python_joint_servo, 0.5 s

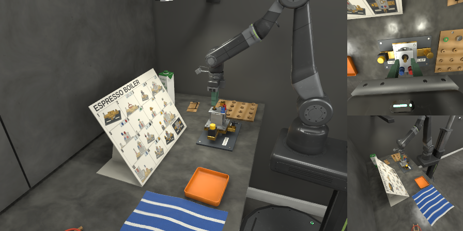R joints -8 25 99 0 56 1, 474 -4 177, 0 0 -100, 13 -99 0, 31. Torso joints 480. Base. Camera 86 998 664, 47 -75 -46, -86 -51 -4
arm.servo_j([-0.147, 0.444, 1.728, 0.000, 0.971, 0.014])
arm.gripper.move(0.031)
torso.move(0.480)
base.move(0.000, 0.000, 0.000)

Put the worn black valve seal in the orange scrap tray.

arm.servo_j([-0.147, 0.505, 1.762, 0.000, 0.875, 0.013])
